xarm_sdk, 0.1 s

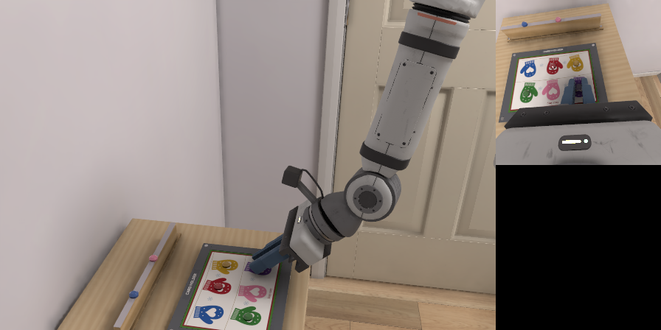R 656 159 27, 71 -17 -68, -24 -97 0, 12. Camera 683 790 548, -1 -88 -48, -100 2 -1
arm.set_servo_cartesian([655.5, 159.1, 27.4, -179.8, -47.0, -13.8])
arm.set_gripper_position(95)

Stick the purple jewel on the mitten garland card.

arm.set_servo_cartesian([655.7, 159.1, 24.4, -180.0, -46.7, -13.6])
arm.set_gripper_position(2)
